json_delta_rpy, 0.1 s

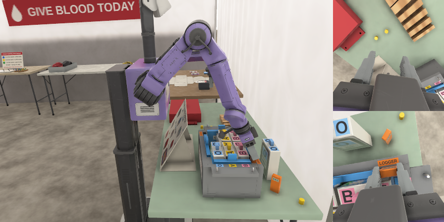R 501 -270 194, 42 1 -91, -1 -100 -1, 35. L 420 379 316, 0 0 -100, 64 -77 0, 54. Base. Camera 215 -1118 724, -8 93 -36, 100 7 -5

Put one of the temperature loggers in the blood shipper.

{"right": {"rotation": {"roll": 0.0, "pitch": -0.2, "yaw": -0.1}, "grip": 0.61}}
